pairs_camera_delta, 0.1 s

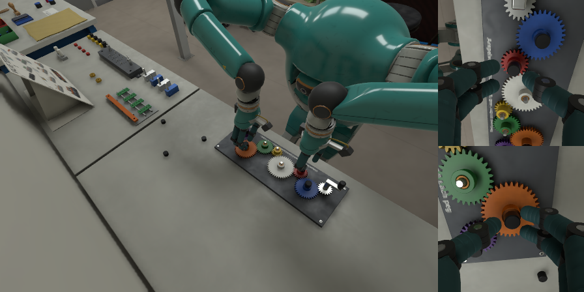R 88 -16 734, 5 64 76, -70 57 -43, 19, tips 0 -19 145, 12 18 146, -12 17 147. L 247 42 630, 16 55 82, -69 65 -31, 23, tips 0 21 145, 12 -20 147, -12 -20 146. Base. Camera 639, -10 -60 -79

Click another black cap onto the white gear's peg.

R: position x=+0 y=+0 z=+1 grip=+4 thumb thumb_x=+0 thumb_y=-2 thumb_z=+0 index index_x=+0 index_y=+2 index_z=+0 middle middle_x=+0 middle_y=+3 middle_z=+0 | L: position x=+0 y=+0 z=+0 grip=+1 thumb thumb_x=+0 thumb_y=+0 thumb_z=+0 index index_x=+0 index_y=+0 index_z=+0 middle middle_x=+0 middle_y=+0 middle_z=+0 | base forward=+0 left=+0 turn_left=+0.0
